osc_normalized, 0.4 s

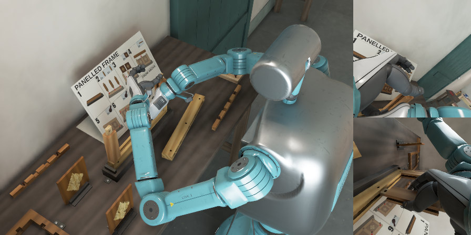R 558 102 175, 71 15 -69, -18 98 3, 30, tips 14 19 124, 21 66 125, 4 63 125. L 571 -2 302, -5 -100 -9, -100 4 0, 59, tips 15 -10 125, 21 -84 126, 4 -84 125. Base. Camera -57 809 1239, 35 -55 -76, -84 -54 0

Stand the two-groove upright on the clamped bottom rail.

[-0.002, -0.001, -0.004, 0.000, 0.000, 0.000, 0.68, 0.000, 0.000, 0.000, 0.000, 0.000, 0.000, 0.000, 0.000, 0.000, 0.001, -0.001, -0.139, 0.000, 0.000, 0.000, -0.24, 0.000, 0.000, 0.000, 0.000, 0.000, 0.000, 0.000, 0.000, 0.000, 0.000, 0.000, 0.000]
